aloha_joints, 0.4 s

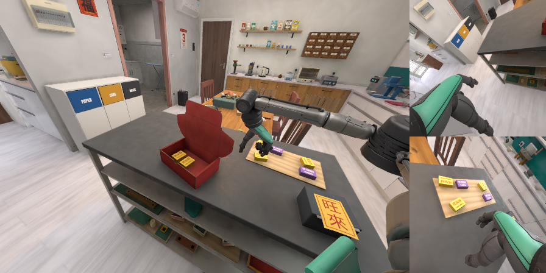R joints 112 71 -101 103 77 -113 137, 452 -414 132, 5 15 -99, -34 -93 -16, 75, tips 15 1 124, 24 92 125, 6 92 126, -10 40 66, -22 39 59. L joints 30 61 8 126 62 -100 28, 448 334 208, 0 0 -100, -100 0 0, 96, tips 15 12 123, 23 -106 124, 6 -106 125, -10 -40 66, -22 -39 60. Torso joints 239. Base. Head -25 25. Camera 142 -39 463, 76 -38 -53, -42 -91 5
[0.523, 1.063, 0.131, 2.198, 1.083, -1.737, 0.487, 1.00, 0.015, 0.012, 0.123, 0.023, -0.106, 0.124, 0.006, -0.106, 0.125, -0.010, -0.040, 0.066, -0.022, -0.039, 0.060, 1.953, 1.233, -1.770, 1.790, 1.344, -1.970, 2.399, 0.79, 0.015, 0.001, 0.124, 0.024, 0.092, 0.125, 0.006, 0.092, 0.126, -0.010, 0.040, 0.066, -0.022, 0.039, 0.059, 0.239, 0.000, 0.000, 0.000, -0.437, 0.437]

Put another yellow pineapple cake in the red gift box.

[0.525, 1.063, 0.131, 2.198, 1.084, -1.738, 0.487, 1.00, 0.015, 0.012, 0.123, 0.023, -0.106, 0.124, 0.006, -0.106, 0.125, -0.010, -0.040, 0.066, -0.021, -0.038, 0.060, 1.936, 1.081, -1.823, 1.317, 1.240, -1.979, 2.262, 0.78, 0.015, 0.001, 0.124, 0.024, 0.092, 0.125, 0.006, 0.092, 0.126, -0.010, 0.040, 0.066, -0.021, 0.039, 0.058, 0.239, 0.000, 0.000, 0.000, -0.436, 0.437]
